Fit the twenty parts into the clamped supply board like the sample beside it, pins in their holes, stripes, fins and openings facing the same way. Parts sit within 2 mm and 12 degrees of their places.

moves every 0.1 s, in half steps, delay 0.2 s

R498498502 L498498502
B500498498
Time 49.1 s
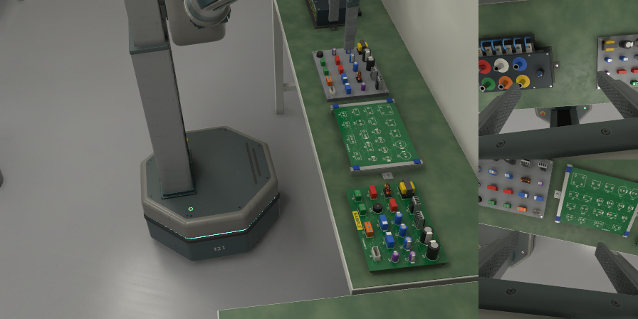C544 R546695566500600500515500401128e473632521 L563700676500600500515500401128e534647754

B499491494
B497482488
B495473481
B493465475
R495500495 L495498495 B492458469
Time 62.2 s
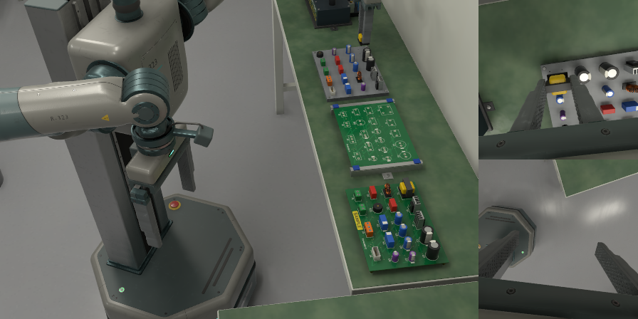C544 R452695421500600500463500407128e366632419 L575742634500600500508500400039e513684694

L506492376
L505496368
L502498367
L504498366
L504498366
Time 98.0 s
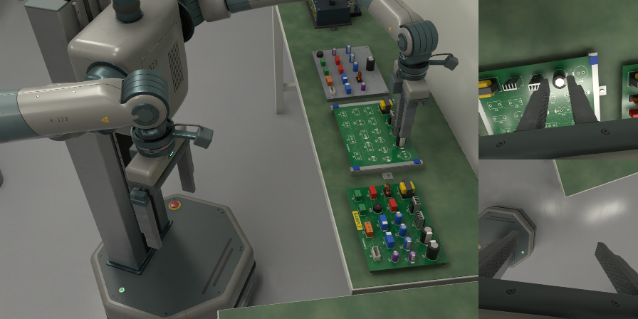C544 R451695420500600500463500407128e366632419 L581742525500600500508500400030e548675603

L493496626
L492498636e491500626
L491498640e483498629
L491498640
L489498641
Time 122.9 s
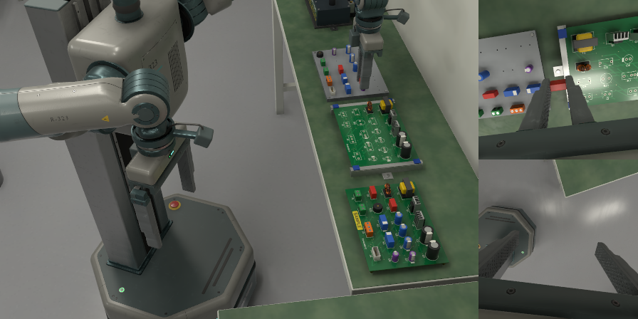C544 R452695420500600500463500407128e366632419 L564740569499600501508501400025e541672651

L514514425
L509530458
L504542483
L500542498e505518491
L498532502
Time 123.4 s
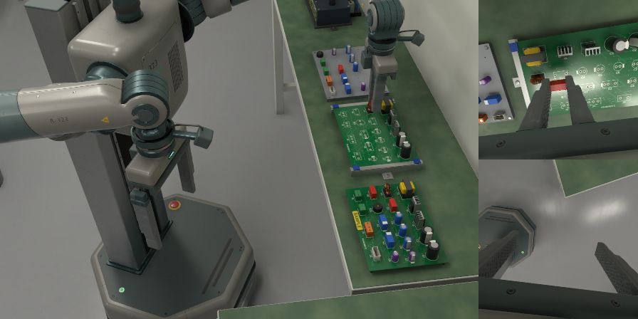C544 R451695420500600500463500407128e366632419 L568742548500600500508501400025e547673631

hold
L498506502
hold
hold
hold
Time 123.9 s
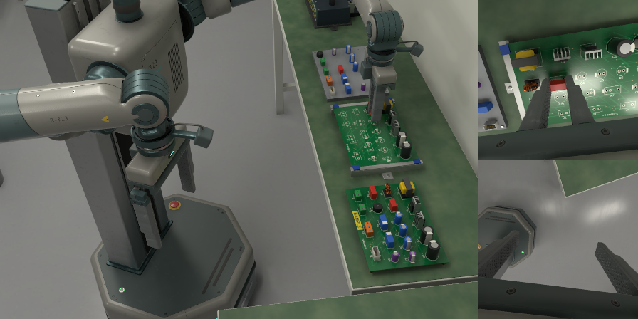C544 R451695420500600500463500407128e366632419 L568748548500600500508500400025e548675630

hold
hold
hold
L499498504
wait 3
L498502502
L498506502
L498508502
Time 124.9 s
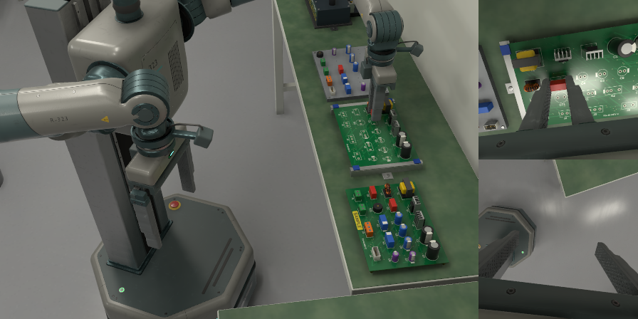C544 R451695420500600500463500407128e366632419 L568749548500600500508500400025e548675630

L498506502
L498504502
L498504502
hold
L500502502
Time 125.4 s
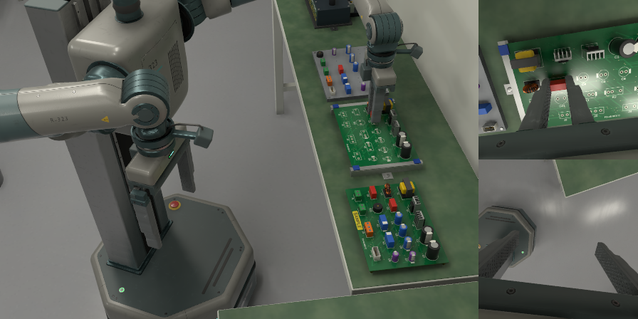C544 R452695420500600500463500407128e366632419 L568750548500600500508500400025e548676630

L500504502
L500506502
L498508502
L498506502
hold
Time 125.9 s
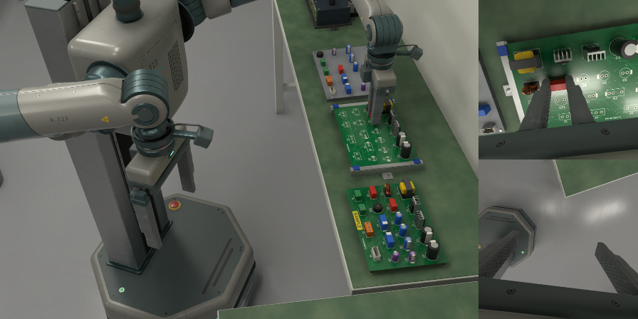C544 R451695420500600500463500407128e366632419 L568751548500600500508500400025e548677630

hold
hold
L498500502500500500510
L498500502500500500506
hold
hold
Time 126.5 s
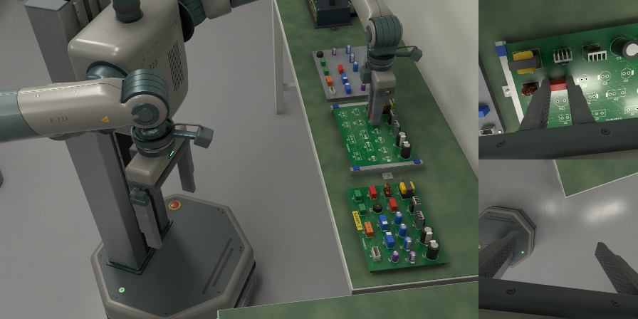C544 R451695420500600500463500407128e366632419 L568752548500600500508500400035e548677630

L498496502
L498488502
L498478502
L500460502
L501446504
L499450504
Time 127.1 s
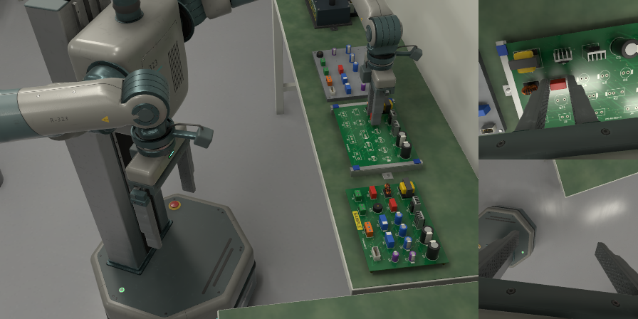C544 R452695420500600500463500407128e366632419 L568751548500600500508500400031e548677630

L497464510500500500495
L496482533
L496492559
L496498589e481500581
L495498610
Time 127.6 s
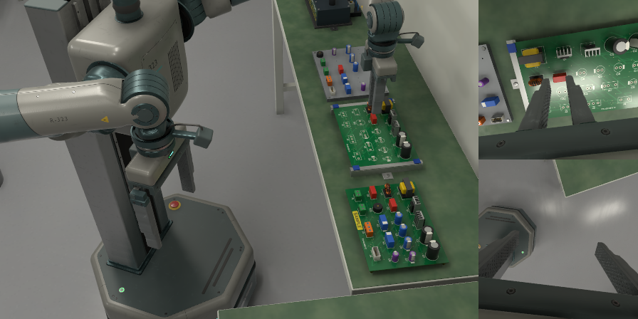C544 R451695420500600500463500407128e366632419 L568743549500600500508500400026e547673632

L494498622
L493498626
L493500626
L493500626
L493500626e447512602
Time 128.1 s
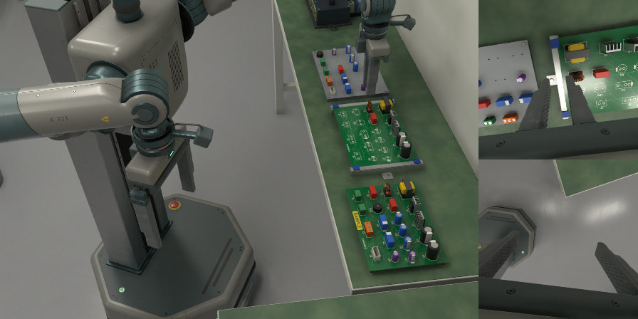C544 R451695420500600500463500407128e366632419 L567743571500600500508500400026e541674652

L491498626
L490498624
L492500618
L495510596
L495516569
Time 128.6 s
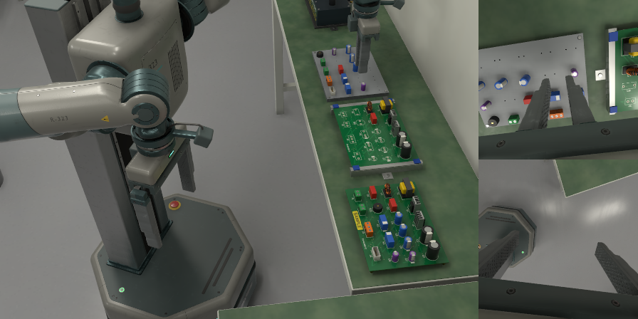C544 R452695421500600500463500407128e366632419 L566743597500600500508500400026e530677674

L497518539
L498516518
hold
L498504502
hold
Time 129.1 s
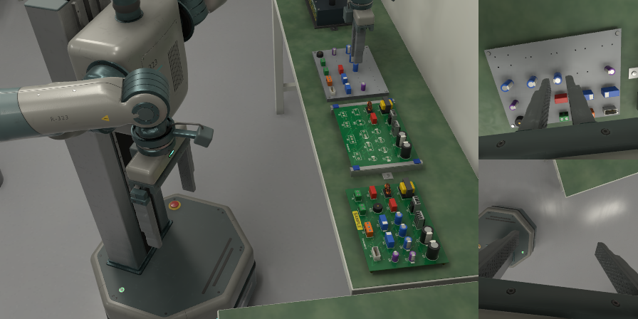C544 R452695421500600500463500407128e366632419 L565746611500600500508500400026e522681684

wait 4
L498498498
hold
hold
hold
L498506500
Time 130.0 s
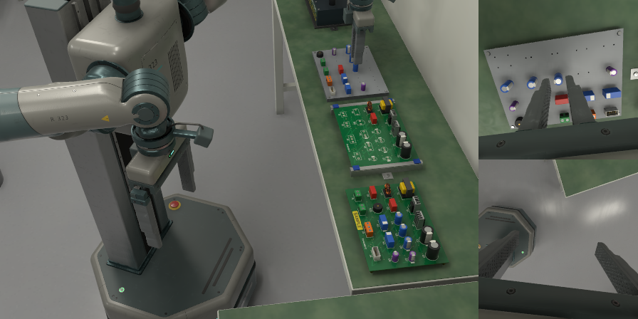C544 R452695421500600500463500407128e366632419 L565746611500600500508500400026e522681684

L498516502
L498522502
L498524502
L498524500
L498522500
L498516500
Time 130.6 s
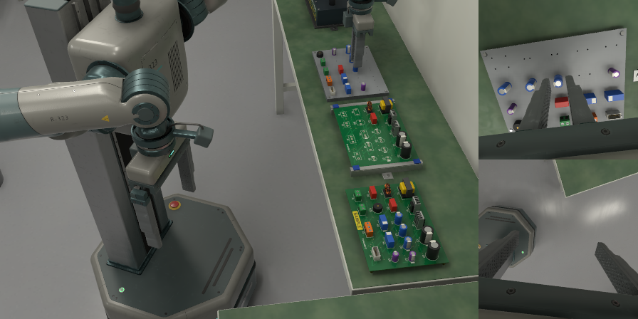C544 R452695421500600500463500407128e366632419 L565750611500600500508500400026e523683684

L498512500
hold
hold
hold
L498498500500500500474
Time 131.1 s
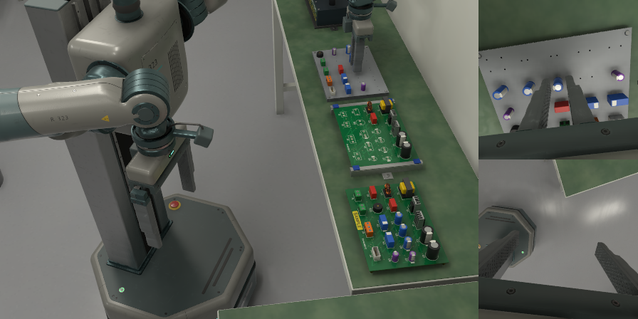C544 R452695421500600500463500407128e366632419 L565753611500600500508500400026e523684684

hold
hold
hold
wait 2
L500488500e500492500
L499476496e503484494
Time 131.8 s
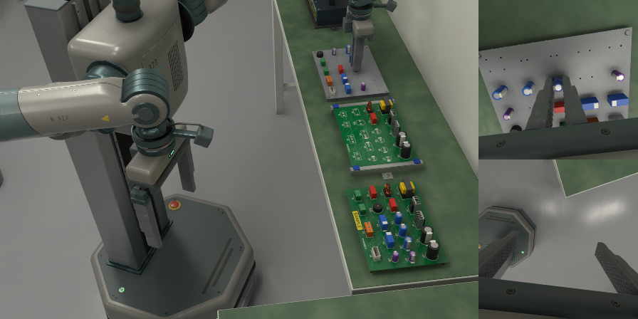C544 R452695421500600500463500407128e366632419 L565753611500600500508500400015e523684684

L499452480
L500434456
L502428423
L504436397
L504458378
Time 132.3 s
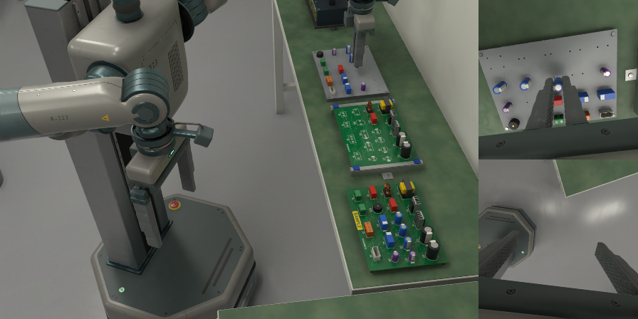C544 R452695421500600500463500407128e366632419 L566746607500600500508500400015e524681682

L503478372e561472397
L503490370e556474394
L505496372e552478390
L505498372e547484387
L505498370e543488383
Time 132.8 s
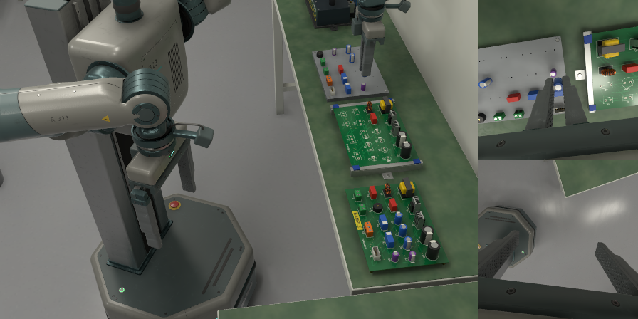C544 R452695420500600500463500407128e366632419 L567739581500600501508501400015e536674663

L505498370498500498500e537492384
L505500372e532496381
L503506374e526496379
L504514380e522504380
L503530403
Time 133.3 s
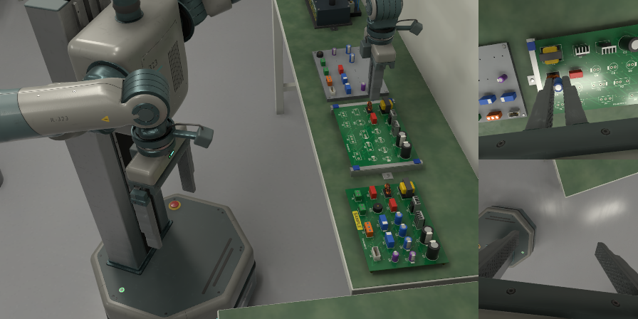C544 R452695420500600500463500407128e366632419 L568739554500600500508500400015e545671638

L503542431
L501542464
L500532486
hold
hold
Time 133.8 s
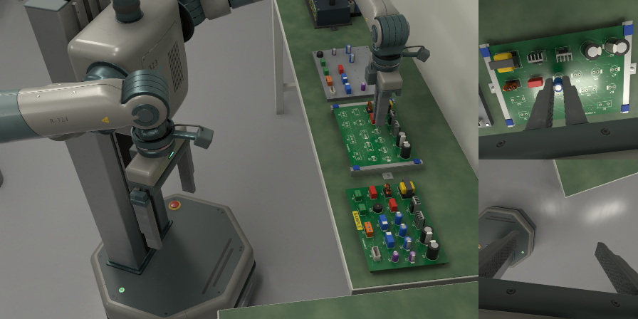C544 R452695420500600500463500407128e366632419 L569746537500600500508500400015e548673620

hold
hold
L498504502
L498508502
L498508502
L498506502
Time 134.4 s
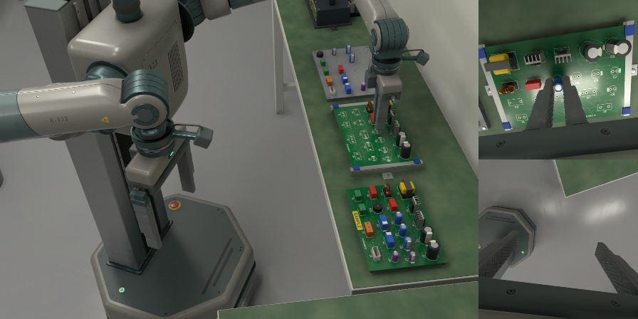C544 R451695420500600500463500407128e366632419 L569748537500600500508500400015e549675620

L498504502
L498504502
hold
L498502502
L498504502
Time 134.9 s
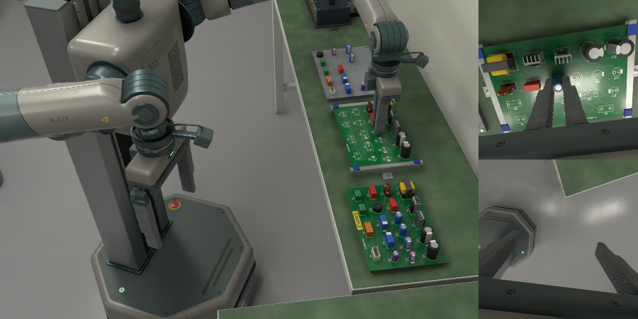C544 R451695420500600500463500407128e366632419 L569749537500600500508500400015e549676620

L498506502
L498508502
L500506502
hold
hold
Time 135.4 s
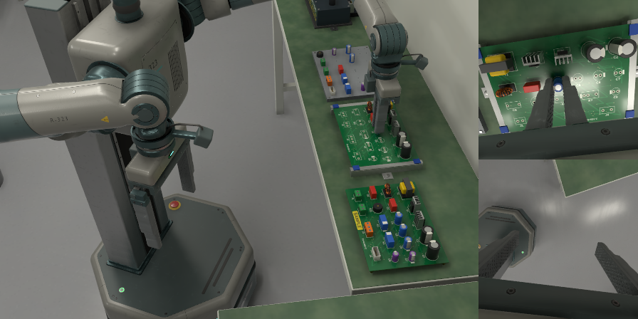C544 R452695420500600500463500407128e366632419 L569751537500600500508500400015e549676620

hold
L498500502500500500510
L498500502500500500506
hold
hold
L498494502
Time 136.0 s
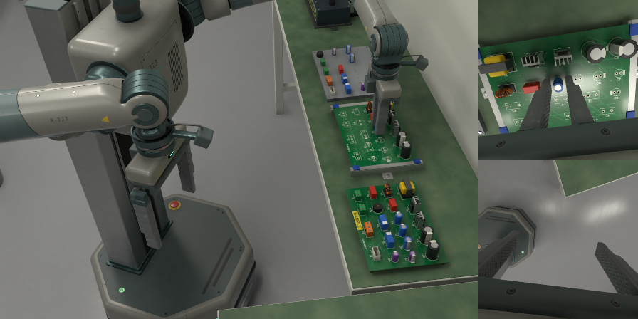C544 R452695420500600500463500407128e366632419 L569751537500600500508500400021e549677619

L500486502
L500470502
L498454502
L496452515
L495464537
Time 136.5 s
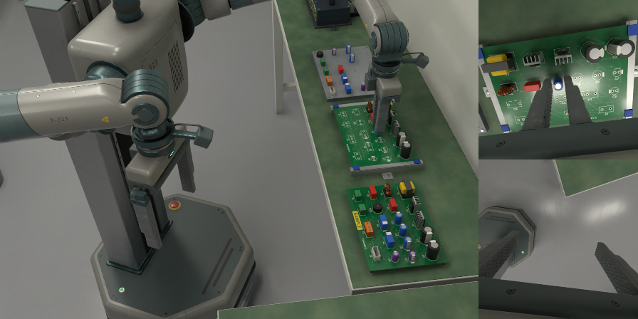C544 R452695420500600500463500407128e366632419 L569748537500600500508500400021e549676619

L495478567500500500505
L495490598
L494496620e480498610
L491498630
L490498635
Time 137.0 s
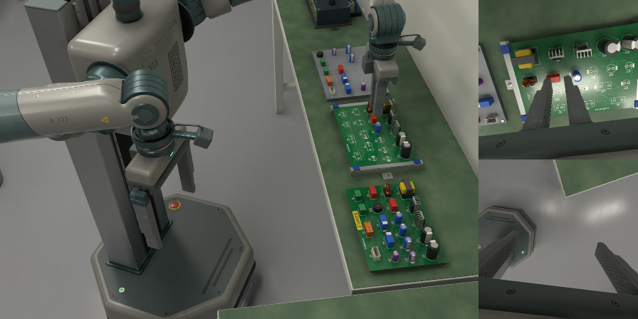C544 R452695420500600500463500407128e366632419 L568743548500600500508500400021e547673628

L490498635
L490500635
L492500634
L490500635e444512612
L490498635
